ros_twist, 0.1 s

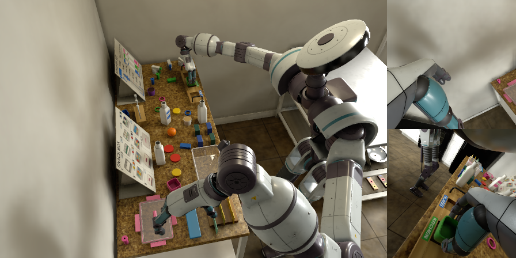R 399 -847 84, 0 0 -100, 0 100 0, 53, tips 22 20 153, 30 93 154, 6 94 154. L 663 446 633, 0 0 -100, -100 0 0, 119, tips 21 14 152, 30 -130 154, 6 -130 154. Base. Camera 708 831 1398, -12 -67 -73, -98 21 -3

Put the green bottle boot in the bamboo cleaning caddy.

right_twist: {linear: {x: 0.000, y: 0.000, z: 0.000}, angular: {x: 0.00, y: 0.00, z: 0.00}}
right_gripper: {position: 0.038}
right_thumb: {thumb_x: 0.000, thumb_y: 0.000, thumb_z: 0.000}
right_index: {index_x: 0.000, index_y: 0.000, index_z: 0.000}
right_middle: {middle_x: 0.000, middle_y: 0.000, middle_z: 0.000}
left_twist: {linear: {x: 0.000, y: 0.000, z: 0.000}, angular: {x: 0.00, y: 0.00, z: 0.00}}
left_gripper: {position: 0.119}
left_thumb: {thumb_x: 0.000, thumb_y: 0.000, thumb_z: 0.000}
left_index: {index_x: 0.000, index_y: 0.000, index_z: 0.000}
left_middle: {middle_x: 0.000, middle_y: 0.000, middle_z: 0.000}
cmd_vel: {linear: {x: 0.000, y: 0.000}, angular: {z: 0.00}}
